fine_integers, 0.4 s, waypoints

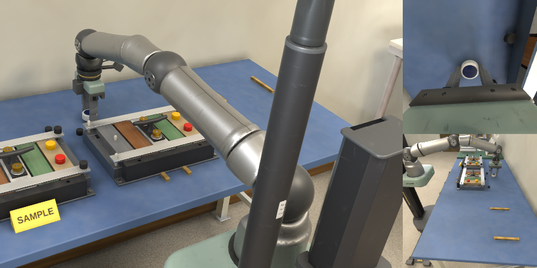R 764 80 803, 0 -1 -100, -100 0 0, 42. Base. Camera -492 622 1592, 68 -52 -52, -55 -83 11
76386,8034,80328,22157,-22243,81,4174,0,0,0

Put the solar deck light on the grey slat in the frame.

72166,8399,85935,22154,-22236,77,2929,1,-19,0
